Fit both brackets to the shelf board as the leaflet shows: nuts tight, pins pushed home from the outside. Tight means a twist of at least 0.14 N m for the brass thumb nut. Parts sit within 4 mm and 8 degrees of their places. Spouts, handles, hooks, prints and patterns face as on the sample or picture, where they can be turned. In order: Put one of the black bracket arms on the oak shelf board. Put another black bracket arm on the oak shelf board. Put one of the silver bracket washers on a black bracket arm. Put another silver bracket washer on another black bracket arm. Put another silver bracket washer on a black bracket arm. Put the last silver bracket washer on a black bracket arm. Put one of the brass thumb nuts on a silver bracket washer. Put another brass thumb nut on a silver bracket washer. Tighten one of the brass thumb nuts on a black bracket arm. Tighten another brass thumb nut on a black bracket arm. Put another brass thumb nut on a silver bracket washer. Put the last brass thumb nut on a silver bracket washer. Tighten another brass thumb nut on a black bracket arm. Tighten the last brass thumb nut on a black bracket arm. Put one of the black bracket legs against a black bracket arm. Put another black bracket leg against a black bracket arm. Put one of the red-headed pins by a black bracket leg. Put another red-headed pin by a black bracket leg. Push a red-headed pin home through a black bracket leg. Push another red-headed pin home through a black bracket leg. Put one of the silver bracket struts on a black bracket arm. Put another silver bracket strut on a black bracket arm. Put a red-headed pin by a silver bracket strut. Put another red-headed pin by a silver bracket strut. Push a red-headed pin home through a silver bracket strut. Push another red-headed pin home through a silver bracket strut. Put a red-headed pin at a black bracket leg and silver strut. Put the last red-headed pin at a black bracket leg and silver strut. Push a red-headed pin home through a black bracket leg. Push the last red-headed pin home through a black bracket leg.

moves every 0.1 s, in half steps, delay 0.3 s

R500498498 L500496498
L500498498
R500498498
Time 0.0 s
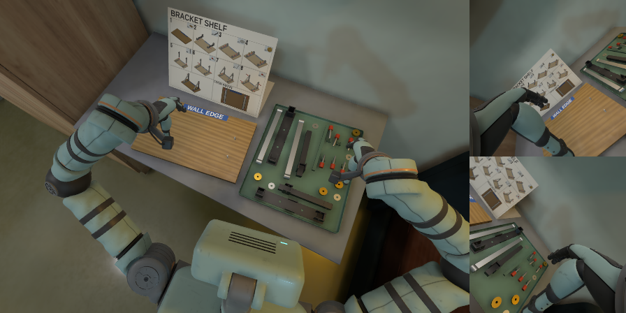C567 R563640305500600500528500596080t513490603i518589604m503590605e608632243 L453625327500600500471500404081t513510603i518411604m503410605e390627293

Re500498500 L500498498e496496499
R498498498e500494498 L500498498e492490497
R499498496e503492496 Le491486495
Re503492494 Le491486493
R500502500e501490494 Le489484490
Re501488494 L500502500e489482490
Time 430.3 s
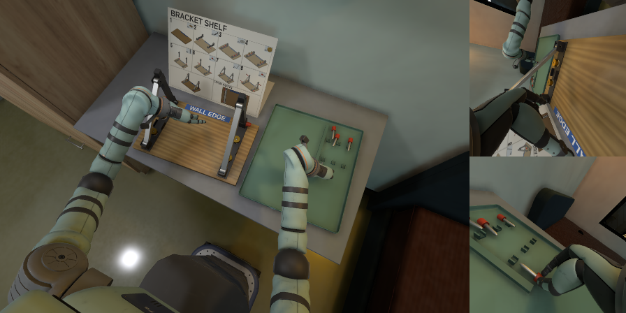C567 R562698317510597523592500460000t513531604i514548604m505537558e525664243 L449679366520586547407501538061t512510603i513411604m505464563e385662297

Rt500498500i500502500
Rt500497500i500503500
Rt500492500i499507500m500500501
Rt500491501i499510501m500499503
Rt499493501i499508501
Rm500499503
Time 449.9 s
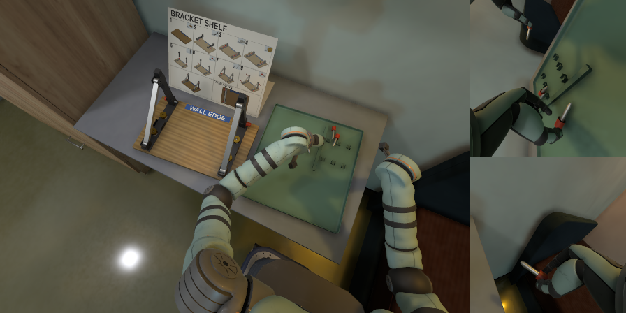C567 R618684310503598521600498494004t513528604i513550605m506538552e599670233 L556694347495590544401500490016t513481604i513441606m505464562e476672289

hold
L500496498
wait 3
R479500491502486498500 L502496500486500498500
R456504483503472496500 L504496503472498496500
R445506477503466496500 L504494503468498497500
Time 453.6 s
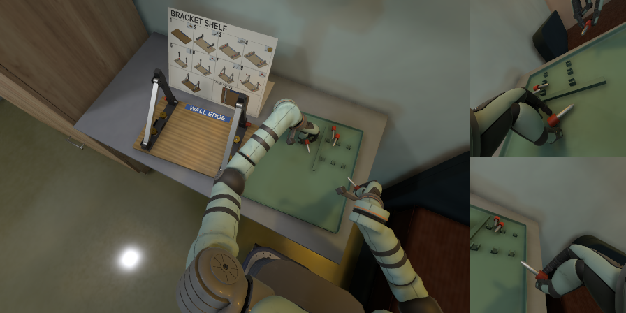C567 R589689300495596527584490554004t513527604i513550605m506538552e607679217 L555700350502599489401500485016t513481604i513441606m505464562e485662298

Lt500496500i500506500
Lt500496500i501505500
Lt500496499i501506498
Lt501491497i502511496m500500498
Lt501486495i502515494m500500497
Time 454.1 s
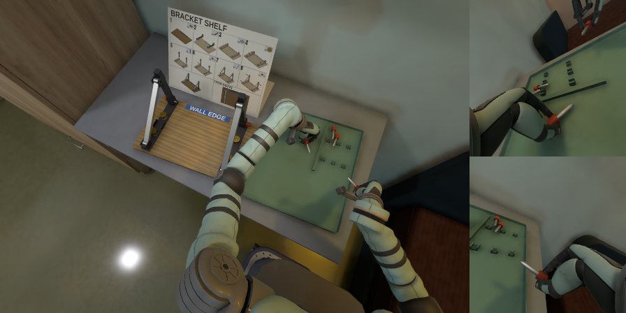C567 R589689300495596527584490554004t513527604i513550605m506538552e607679217 L556699350502599489401500485006t513475605i513449606m505463562e485662298

Li502513494
Lt501485496i502514495m500500497
Lm500500497
hold
hold
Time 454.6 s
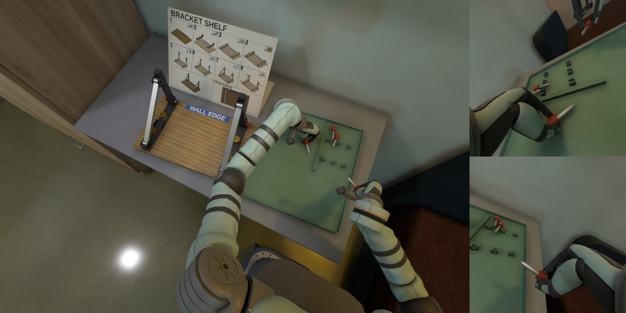C567 R589689300495596527584490554004t513527604i513550605m506538552e607679217 L556699350502599489401500485004t513474604i513452605m505463560e485662298

R489498494502492498500 L499474496t502486495m500500497
R477498488502486498500e521496497 L495450495500498500500
R474498486502482498500e521494495 L469442489500492498500
R472496486505480497500e519496495 L444442481503486496500m500500498
R470496487505480497500e517496495 L425446476503482494500
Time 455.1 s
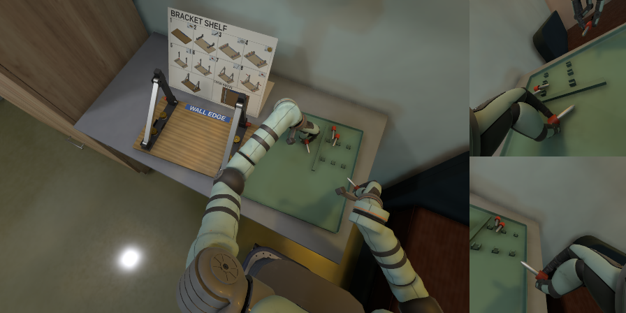C567 R588689300494596527582489556004t513527604i513550605m506538552e608679217 L556698350502599489401500485004t512474605i513451606m505463557e484661298

R472498488503482496500e517494497 L415452475503480494500
R472498488502482498500 L413452474501478494500
R472498488504480499500 L413454472501478494500e416504469
R474498486505480497500 L415454473501478494500e420502465
R474496486502482498500 L415452473501478494500
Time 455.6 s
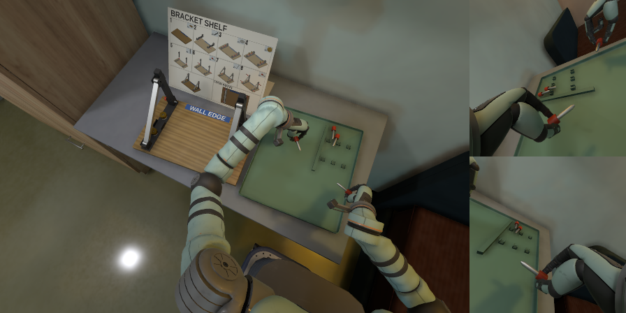C567 R581689297493595529571485569004t513527604i513550605m506538552e613678215 L540683345507599492404504472004t512474604i513451606m506463554e466663295

R474496488502482498500 L415452473503478494500
R476498488504484499500 L415454473503478494500
R481498491502486498500 L421456476501480494500
R487496492502488498500 L432462479501484496500e450488460
R491498495 L450472484500488498500
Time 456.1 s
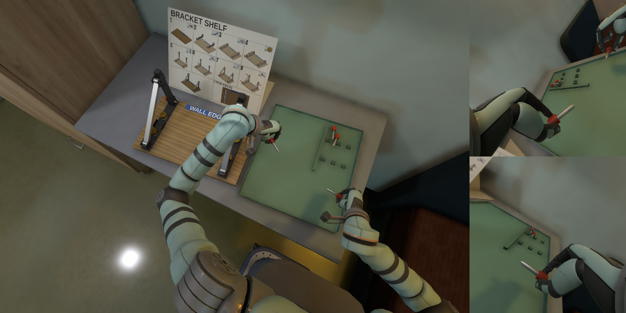C567 R573689294490595530557481580004t513527604i513550605m506538552e616677214 L517671338514599497413511453004t512474604i513451606m506463554e443662285

R495498495500496500500 L467480489500490498500
L483488493
L492492497
L496494497
hold
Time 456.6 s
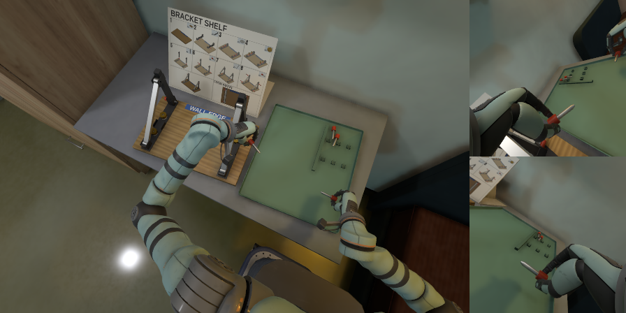C567 R569689292488594531550479584004t513527604i513550605m506538552e618676214 L501663333518598501421515441004t512474604i513451606m506463554e430659275

hold
hold
B500503500
B498511500
L498498498 B496522500
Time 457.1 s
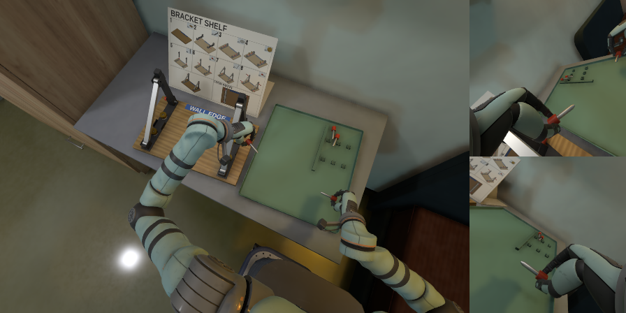C567 R569689292488594531550479584004t513527604i513550605m506538552e618676214 L500662333518598501421515441004t512474604i513451606m506463554e429658275

B495534500
R488496500 B494545501
R490498502500500498500 B492553501
R496498501 B491559501
B490562501
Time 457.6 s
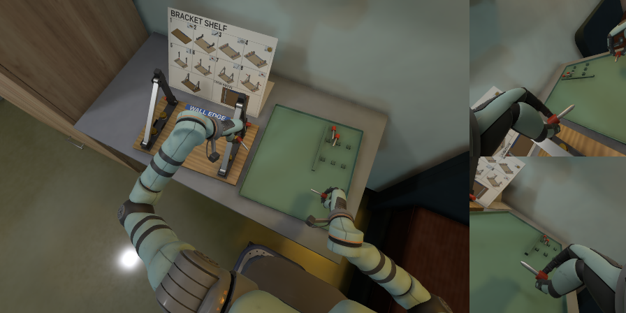C567 R559689296487594531550479584004t513527604i513550605m506538552e610676217 L490662336518598501421515441004t512474604i513451606m506463554e420658277

B490564501
Lt503486496m500499499 B491562501
B491558501
B492553500
B493546500
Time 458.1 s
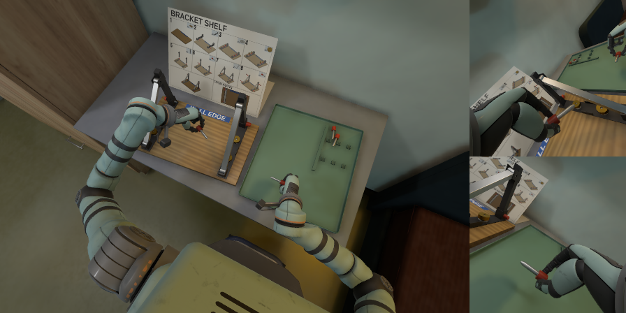C567 R526689307488594531549478584004t513527604i513550605m506538552e579676228 L457662348518598501421515440004t512474604i513451606m506463554e389658288

B495536501
B496524501
B498512500
hold
hold
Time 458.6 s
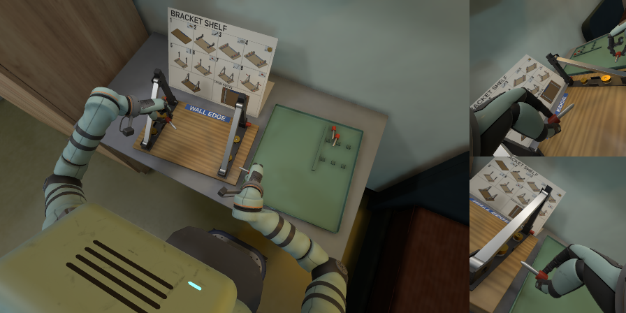C567 R501689316488594531549478585004t513527604i513550605m506538552e553676237 L432663356518598501421515440005t514474604i513452606m506462553e363658297

hold
hold
hold
hold
hold
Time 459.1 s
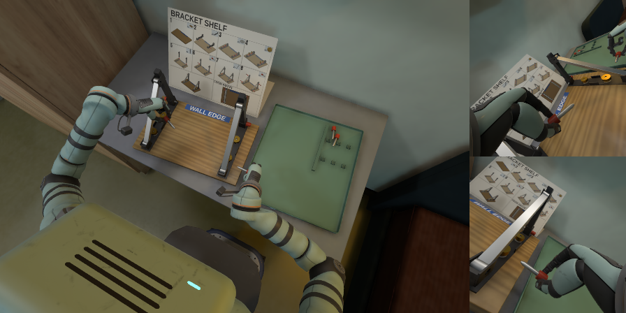C567 R501689316488594531549479584004t513527604i513550605m506538552e550676238 L432662356518598501421515440005t514474604i513452606m506462553e360658298

hold
hold
L496498497
R491498493502496498500 L472512498501492496500
R484498487504490499500 L446528496499484494500
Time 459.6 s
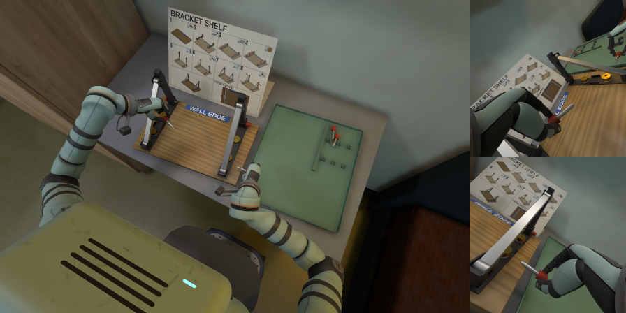C567 R500689316488594531549479585004t513527604i513550605m506538552e550676238 L431662357518598501421515440005t514474604i513452606m506462553e360658297

R480498485504488499500 L424540494499478492500
R478502484505488497500 L414546495500476490500e497546417
R482508487503490496500 L410550496500474490500
R487512492 L409552498500474490500
R492512497500498500500 L409552498500474490500
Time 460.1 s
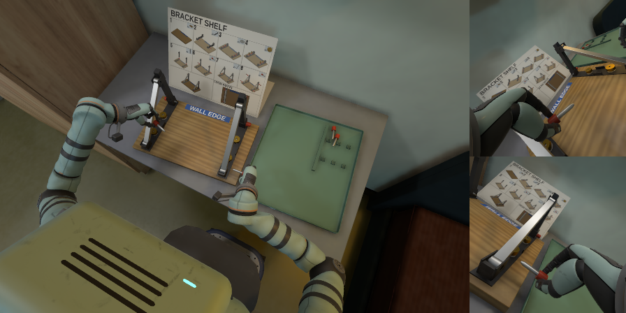C567 R496689314487594532543476587004t513527604i513550605m506538552e551676238 L418670356523597503430519431005t514474604i513452606m506462553e358663287

R494512499 L410552496500474490500e517528440
R498508500 L420548496499476492500e519526452
R500504500 L434544494499480494500e517520466
R500502498 L464540495501488496500
R500500498 L493532495
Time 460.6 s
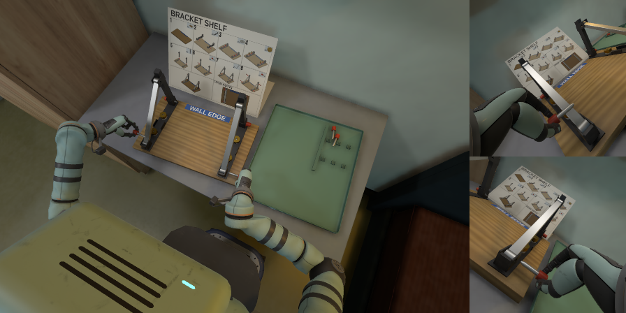C567 R493693313487594533539475588004t513527604i513550605m506538552e551676238 L394684356533594509452525416005t514474604i513452606m506462553e360672266

R500500498 L503520496t501486495
L505506497
L502500498
hold
hold
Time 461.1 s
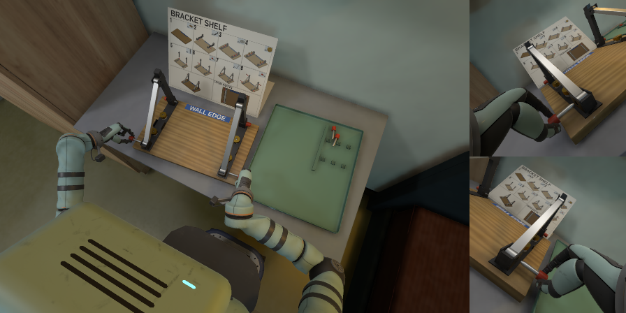C567 R493694313487594533539475588004t513527604i513550605m506538552e551676238 L387694355534593512458526413005t513474604i513451606m506462553e364677261

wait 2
R494498501502498500500t503518494i504481492 L507496495500496500500t502480493i504520491
R488498502t503521492i504478490 L511496494500494502500t502477491i504522489
R488496502t503522492 L513496492i504523489
R490496502i504478490e492498511 L511496492500498500500
R491496503e497496510 L509496493
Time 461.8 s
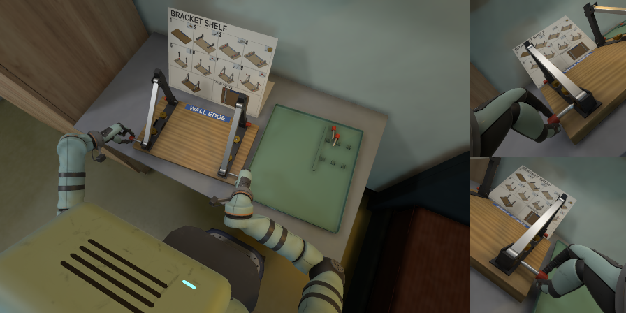C567 R493694314487593533539474589004t513527604i513550605m506538552e551676238 L388694355534593512459526412004t513474604i513452606m506462553e365677260

R492496501 L507496495t503477491i503523489
hold
hold
hold
hold
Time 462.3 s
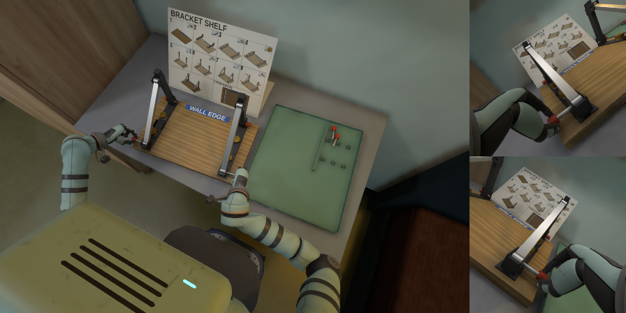C567 R490694315487593533539474589003t512528604i514550605m506538552e549676240 L390694354533594512461525411004t513473604i514452606m506462553e366678259

hold
L505496497
L507496495
hold
L505496495
Rt505521491
hold
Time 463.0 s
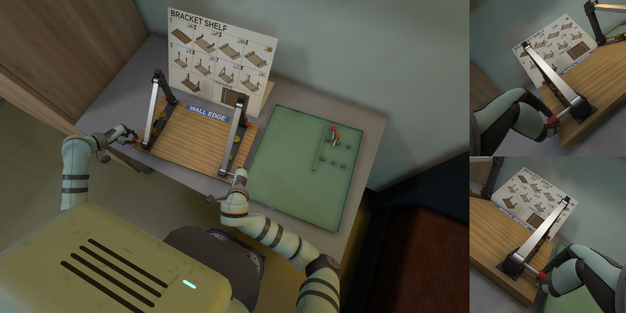C567 R490694315487593533539474589003t512528604i514550605m506538552e548676240 L391694354533594512461525411004t513473604i514452606m506462553e366678259

hold
hold
Lt504477491
hold
hold
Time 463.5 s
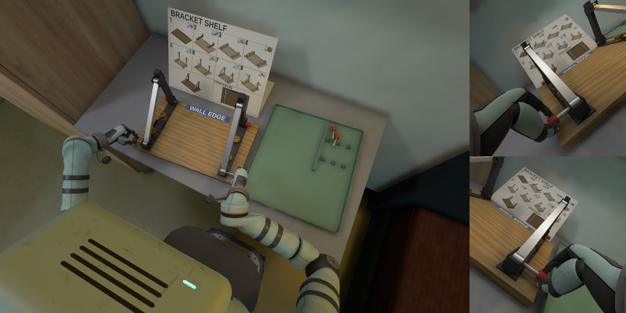C567 R490694315487593533539474589003t513528604i514550605m506538552e548676240 L391694354533594512461525411004t513473604i514452606m506462553e366678258

R494498499
R492498499
R494496499
R496496499
hold
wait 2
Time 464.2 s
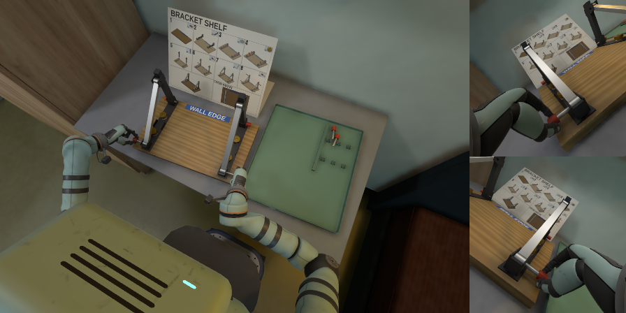C567 R489694315487593533539474589003t513528604i514550605m506538552e548676240 L391694354533594512461525411004t513473604i514452606m506462553e366678258

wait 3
R501496496t504516494i502483493 Lt503483494i502518493
Rt501506498i500494498 Lt501494498i501506498
Rt499500500i500501500 Lt499501500i498500500
Rt500499500i501502500 Lt498502500i495499499
Rt500499500i501502500 Lt499502500i498499499
Rt500498500i500502500 Lt500502500i500498500
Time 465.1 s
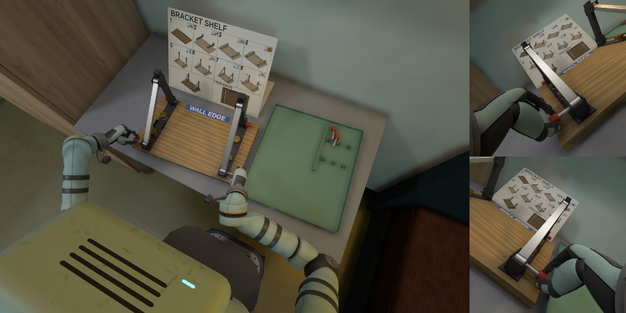C567 R489694315487593533538474589005t513527604i513550605m506538552e548676240 L391694354533594512461525411005t515473604i517450607m506462553e366678258

Rt500495500i500504500m500499501 Lt500505500i500493500m500500501
Ri499504500m500499505 Lt500505500i499493500m500501505
Rt500497500m500498506 Lt500503500i499496499
Rm500499507 L500496498t500499500m500500505
R503498496 L498496498m500500505
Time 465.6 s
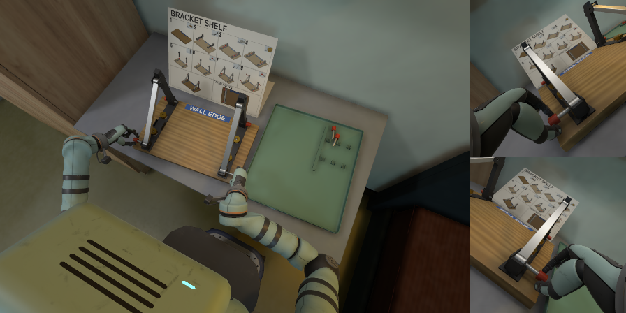C567 R489694315487593533538474589010t513523604i514555606m506538553e548676240 L391694354533594512461525411012t513478604i514446606m506462553e366678258

R516498490m500500502 L484496502m500500502
R525498484502500500500m500500502 L471498502m500500502
R516502478 L475500492t499500500m500500502
R500504476 L485502481
R495502481e499504494 L493500483
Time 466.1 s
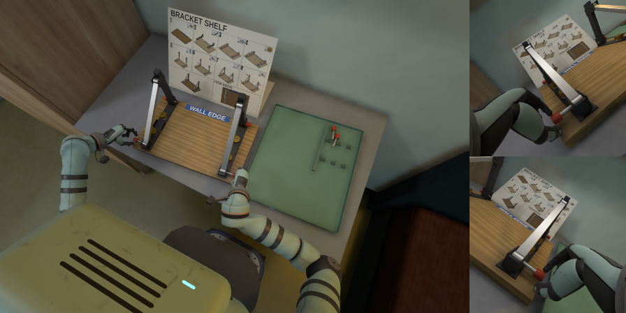C567 R491694314486593533538474589012t513521604i513557606m506536560e549676239 L389694354533593512461525412013t513478604i513443605m506463560e366678259

R496500489 L498498490
hold
L500498498
hold
hold
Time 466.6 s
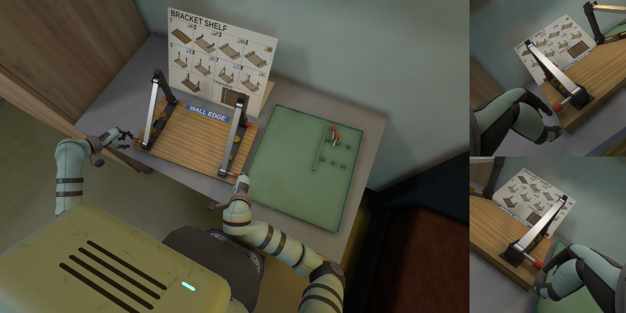C567 R491695310487593534538473588012t513521604i513557606m506536562e551677236 L386695351533593512461526411013t513478604i513443605m506463562e364677256

hold
R499494496 L503494494e506504499
R495492495 L507494491
R490494498 L512496490
R487496504 L516498490
R483496505 L518496491
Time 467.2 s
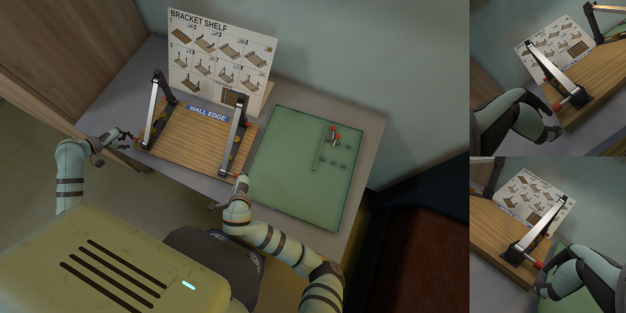C567 R491695310487593534538473588012t513521604i513557606m506536562e551677235 L386695351533593512461526411013t513478604i513443605m506463562e365677256

R479496505 L520496489
R479496507 L520496489
R477496507 L522496489
R479496507i501499500 L522496489
R481496505e487498516 L518496489
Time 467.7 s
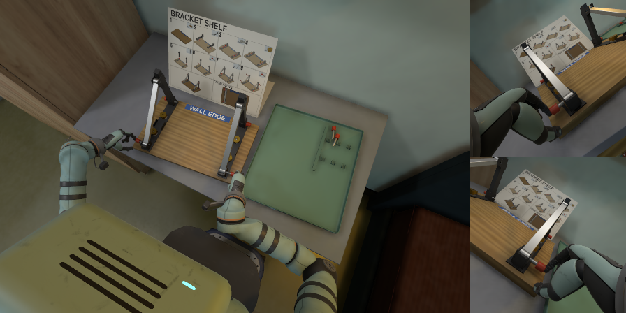C567 R487695311487593534539473588013t513521604i512558605m506536562e546678237 L390695349533594513461525411013t513478604i513443605m506463562e366678254

R485496504 L513498492
R490498502i501499500 L513496494
hold
Li501502500
hold
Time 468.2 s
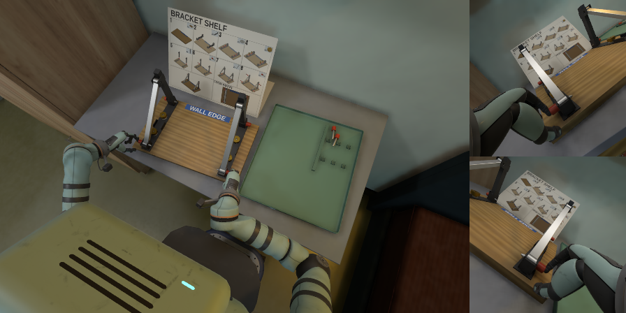C567 R484694313488593534539473588012t513521604i512557605m506536562e543679240 L393695347532594513462525411013t513478604i512442605m506463562e368679252

Li501503500
hold
Ri502499500
Li502503500
Li502504500
R492496501 L511496496
R509488493500498500500 L494488501500502500500
R527476484 L475476506e482488513
R536458475i501500500 L459458504500500500500e470478514
R535446469500500500500i499501500 L456444499i499499500e460468510
